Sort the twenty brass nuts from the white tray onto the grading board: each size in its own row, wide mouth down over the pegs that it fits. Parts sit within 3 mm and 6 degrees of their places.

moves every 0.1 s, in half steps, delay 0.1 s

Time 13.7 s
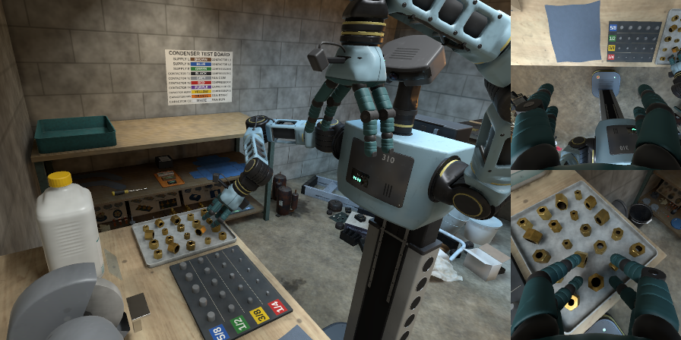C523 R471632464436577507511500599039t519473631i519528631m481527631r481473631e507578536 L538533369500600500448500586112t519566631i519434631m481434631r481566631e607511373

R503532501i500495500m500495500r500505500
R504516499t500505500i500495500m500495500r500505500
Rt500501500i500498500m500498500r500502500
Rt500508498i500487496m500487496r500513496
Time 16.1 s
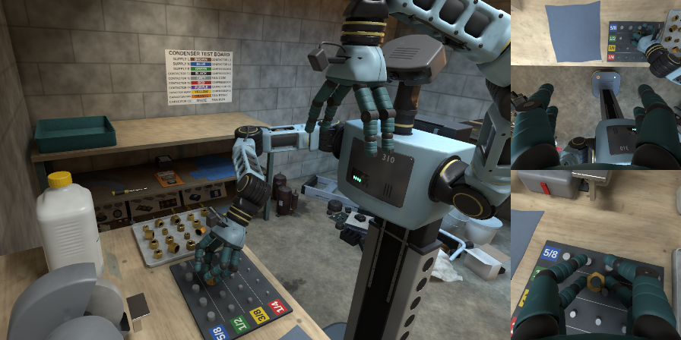C523 R479627388459577452424500565021t519481631i519519631m481520631r481480631e500577489 L538533369500600500449500586112t519566631i519434631m481434631r481566631e608511373

R513514414498466501500r500505498
R507522443498476501500r500506498
R504520472m500494498
R501512491498494501500
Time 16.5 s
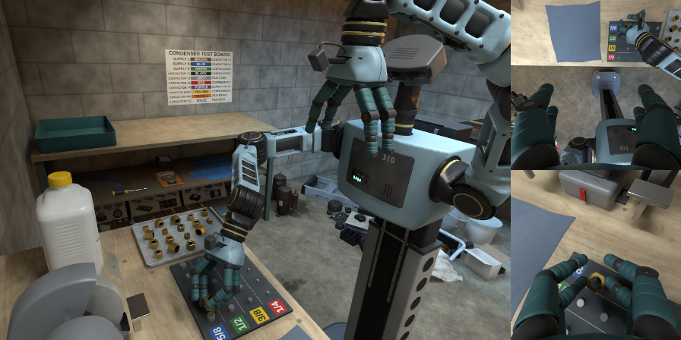C523 R481630373469578445413500549021t519481631i519519631m481520631r481480631e502579480 L538534369500600500449500586112t519566631i519434631m481434631r481566631e608511373

hold
hold
Rr500507498
hold
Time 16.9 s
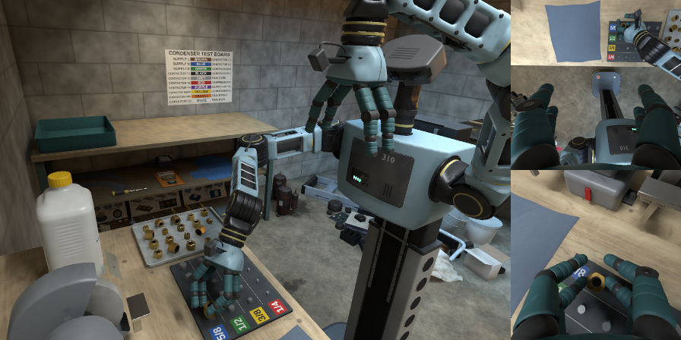C523 R481631372470577444412501548021t519481631i519519631m481520631r481480631e503580479 L538534369500600500448500586112t519566631i519434631m481434631r481566631e608511373

hold
R501498502m500493498
Rm500493499r500507499
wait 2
Rt500498500i500502500m500494498r500506498
R501502504
R501504504
R501508504m500495498
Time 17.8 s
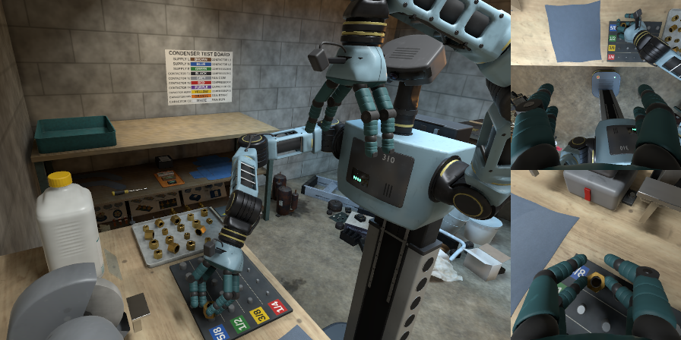C523 R481631372470577444412501548023t519480631i519520631m481520631r481480632e503580479 L538534369500600500448500586112t519566631i519434631m481434631r481566631e608511373

R503510501r500505498
R503512501
R503514501
R503514501
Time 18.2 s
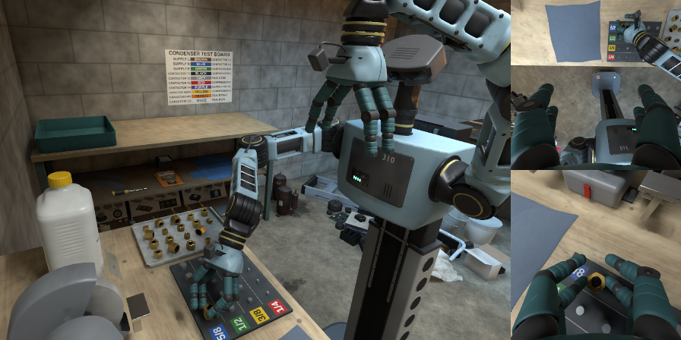C523 R481633373470577444412501548025t519479631i519520631m481520631r481480631e503581479 L538534369500600500449500586112t519566631i519434631m481434631r481566631e608511373

R503512501
hold
R501502502
hold
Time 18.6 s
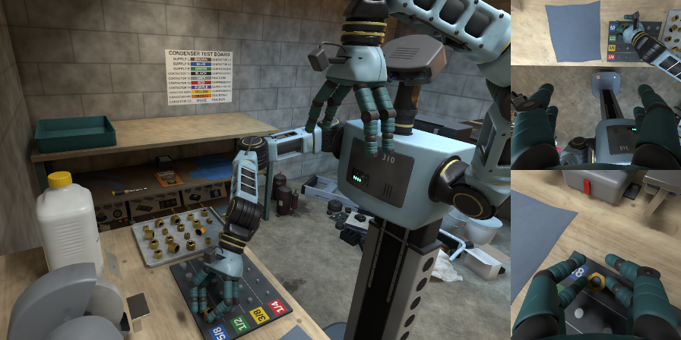C523 R481635372470577444412501548025t519479631i519520631m481520631r481480631e503582479 L538534369500600500449500586112t519566631i519434631m481434631r481566631e608511373

Rr500505498
Rm500496499
Rt500495500i500506500m500502499r500499499
Rm500503499r500497499
R501494504m500504499r500497499
R502474506t500498500m500504500r500496500
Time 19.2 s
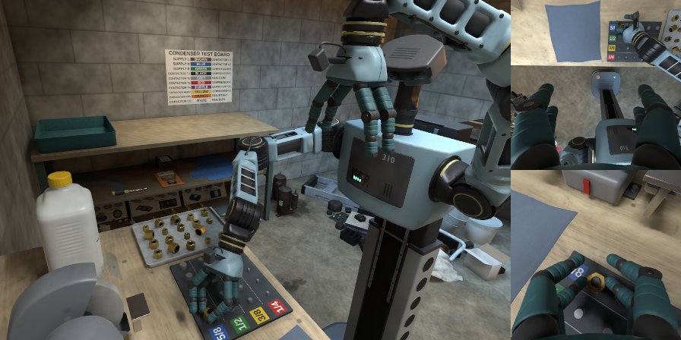C523 R481635372470577444412501548033t519475631i519525631m481521630r481478630e503582479 L538534369500600500448500586112t519566631i519434631m481434631r481566631e608511373

R501454516m500504501
R502454554500502500500r500497501
R499468595500504500500
R498486626500504500500e477486620
